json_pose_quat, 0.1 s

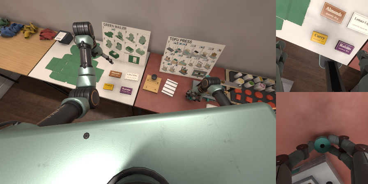R 344 -454 59, -3 4 -100, 75 66 0, 23, tips 0 -21 145, 12 19 147, -12 18 146. L 589 193 266, 0 0 -100, 0 -100 0, 126, tips 0 75 145, 12 -74 147, -12 -74 147. Base. Camera 111 -7 832, 39 -4 -92, -11 -99 0
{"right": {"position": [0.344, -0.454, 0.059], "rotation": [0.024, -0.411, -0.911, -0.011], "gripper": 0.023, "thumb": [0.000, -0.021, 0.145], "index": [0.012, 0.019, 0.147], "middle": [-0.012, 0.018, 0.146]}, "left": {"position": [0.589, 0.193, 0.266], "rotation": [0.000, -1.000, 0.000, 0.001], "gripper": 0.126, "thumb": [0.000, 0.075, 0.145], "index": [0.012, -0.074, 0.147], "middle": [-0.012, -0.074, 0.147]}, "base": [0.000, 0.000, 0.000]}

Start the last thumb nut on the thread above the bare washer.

{"right": {"position": [0.351, -0.498, 0.095], "rotation": [0.052, -0.259, -0.964, -0.018], "gripper": 0.008, "thumb": [0.000, -0.011, 0.142], "index": [0.012, 0.010, 0.144], "middle": [-0.012, 0.013, 0.144]}, "left": {"position": [0.590, 0.192, 0.266]}}
